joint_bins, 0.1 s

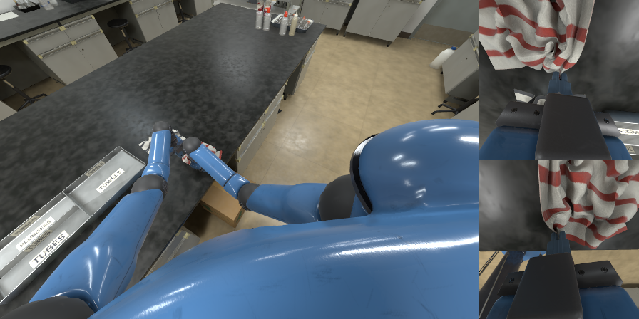R joints -27 25 75 -3 -99 -24, 538 8 825, 4 -4 -100, 78 -63 5, 4. L joints -9 45 40 2 -83 -141, 675 113 824, 3 -4 -100, -51 86 -5, 3. Torso joints 680. Base. Head -21 59. Camera 94 -24 1590, 48 -19 -86, -36 -93 0

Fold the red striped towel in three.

128 128 133 127 123 125 1 129 124 141 129 120 136 14 128 128 128 128 128 128
